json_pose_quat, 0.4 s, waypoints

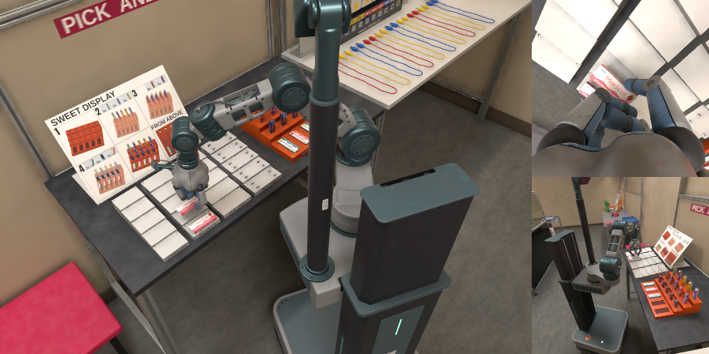R 285 416 919, 6 8 -99, 37 -93 -6, 0, tips 0 23 127, 22 0 160, 0 -18 94, -22 0 160. Base. Camera -615 425 1875, 68 -18 -71, -31 -95 -6
{"arm": {"position": [0.285, 0.416, 0.919], "rotation": [0.036, -0.981, -0.188, -0.036], "gripper": 0.000, "thumb": [0.000, 0.023, 0.127], "index": [0.022, 0.000, 0.160], "middle": [0.000, -0.018, 0.094], "ring": [-0.022, 0.000, 0.160]}, "base": [0.000, 0.000, 0.000]}

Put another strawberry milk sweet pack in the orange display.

{"arm": {"position": [0.285, 0.416, 0.930], "rotation": [0.034, -0.981, -0.187, -0.036], "thumb": [0.000, 0.028, 0.121], "index": [0.005, 0.000, 0.152], "middle": [0.000, -0.023, 0.094], "ring": [-0.004, 0.000, 0.152]}}
